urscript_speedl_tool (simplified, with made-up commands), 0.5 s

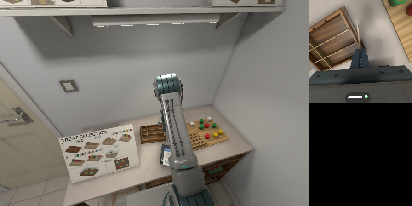R 84 768 581, 1 100 4, 97 1 -23, 1. Base. Head -14 40. Camera 855, 0 64 77, 100 0 0

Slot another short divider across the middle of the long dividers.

speedl(in_tool([0.010, -0.173, 0.021, 0.03, 0.03, -0.63]), a=5)
rq_move(254)
set_base([0.000, 0.000, 0.000])
set_head([0.00, 0.00])
